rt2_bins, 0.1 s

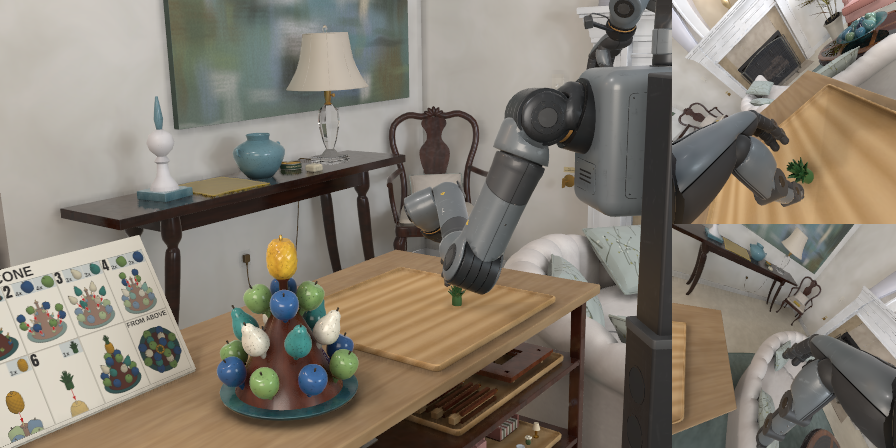R 545 -65 505, 0 0 -100, 100 0 0, 96, tips 17 -13 122, 29 106 123, 6 107 125, -18 107 121. L 503 284 82, 7 -3 -100, -70 71 -7, 60, tips 17 -8 124, 27 -85 125, 6 -85 125, -13 -40 67. Base. Camera -1316 632 645, 97 -3 -23, -4 -100 -4

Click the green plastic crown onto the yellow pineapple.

0 128 128 128 128 128 128 0 128 128 128 128 128 128 128 128 128 128 128 128 129 129 120 128 128 128 115 128 126 128 128 130 128 128 130 128 128 128 128 128 128 128
